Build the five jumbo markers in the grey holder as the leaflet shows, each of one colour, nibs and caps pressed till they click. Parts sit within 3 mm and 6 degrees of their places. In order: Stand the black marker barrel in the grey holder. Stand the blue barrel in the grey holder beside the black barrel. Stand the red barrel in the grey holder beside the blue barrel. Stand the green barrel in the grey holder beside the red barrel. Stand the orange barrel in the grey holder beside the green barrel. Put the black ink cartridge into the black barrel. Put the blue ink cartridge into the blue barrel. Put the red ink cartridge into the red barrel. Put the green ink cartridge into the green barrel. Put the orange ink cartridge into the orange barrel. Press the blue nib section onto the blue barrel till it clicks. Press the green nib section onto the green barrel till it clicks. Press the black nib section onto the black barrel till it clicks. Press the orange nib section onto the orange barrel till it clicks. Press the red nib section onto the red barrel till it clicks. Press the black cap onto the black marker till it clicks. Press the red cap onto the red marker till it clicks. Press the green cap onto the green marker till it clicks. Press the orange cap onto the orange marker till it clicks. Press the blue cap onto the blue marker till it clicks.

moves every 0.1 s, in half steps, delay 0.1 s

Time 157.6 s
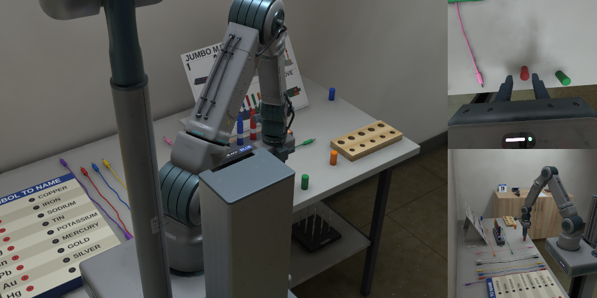C535 R533747569500600500584500554037e518611529

R510532498
R504558498
R500558500
R500538500
R500516500
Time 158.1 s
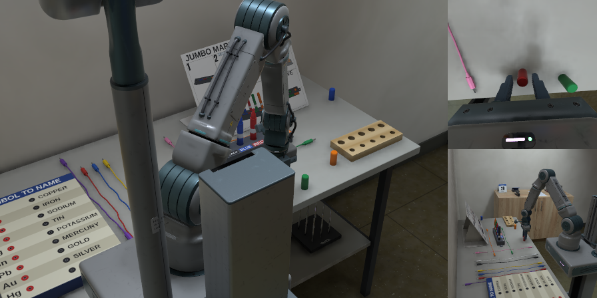C535 R534756568500600500584500554037e521617534

hold
R500500500
R499500498500502500463
hold
R500500500500500500500
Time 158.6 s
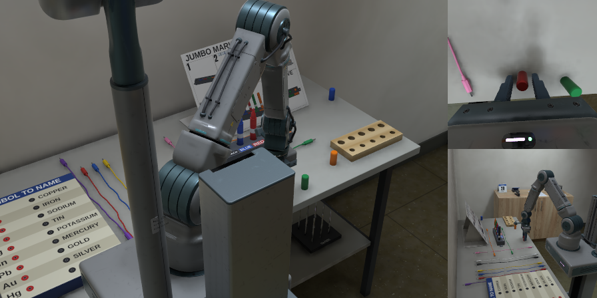C535 R534758568500600500585500553032e521619535

hold
hold
hold
R499472503
R499442507
R495416522
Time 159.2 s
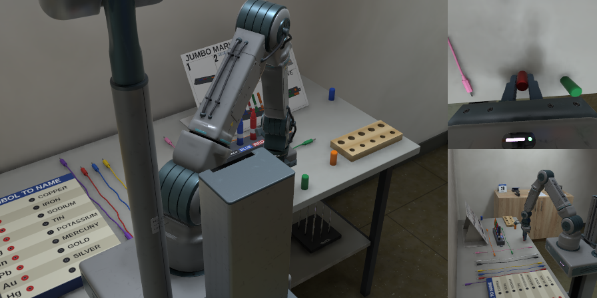C535 R534757568500600500585500553020e521618534

R489412543
R484422569
R478436585
R476448595
R476454599
